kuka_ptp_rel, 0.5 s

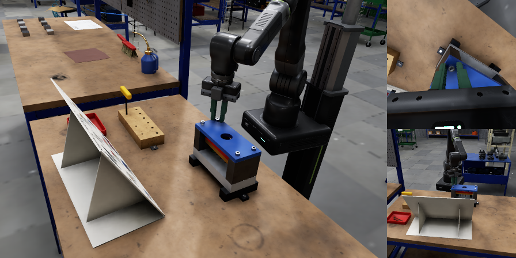R joints -32 24 92 0 64 167, 460 174 161, 0 0 -100, -70 71 0, 19. Torso joints 457. Base. Camera 881 934 624, -35 -79 -51, -93 37 6

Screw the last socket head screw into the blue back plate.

PTP_REL {A1 -0.10, A2 -0.48, A3 -0.54, A4 -0.13, A5 1.13, A6 -30.68}
